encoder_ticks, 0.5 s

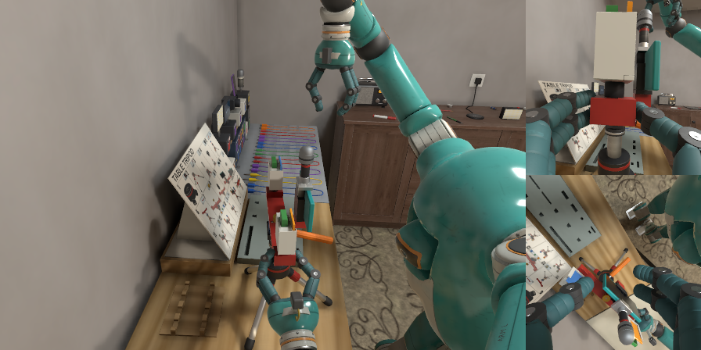R joints 161 71 -90 96 -39 109 97, 353 -152 505, -4 5 -100, -86 51 6, 41, tips 0 -30 145, 12 29 146, -12 29 147. L joints 95 83 -108 114 54 63 109, 445 118 277, 18 -93 33, -98 -19 -1, 35, tips 0 27 145, 12 -26 146, -12 -25 146. Torso joints 420. Base. Camera 453 655 747, 6 -88 -47, -100 -8 1
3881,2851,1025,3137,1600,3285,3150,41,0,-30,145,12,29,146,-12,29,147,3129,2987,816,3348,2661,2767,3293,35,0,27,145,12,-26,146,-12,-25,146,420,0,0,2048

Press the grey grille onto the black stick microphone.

3881,2867,1026,3147,1601,3293,3147,42,0,-30,145,12,30,146,-12,30,146,3129,2988,817,3349,2661,2766,3293,21,0,-8,129,12,2,135,-12,4,133,420,0,0,2048
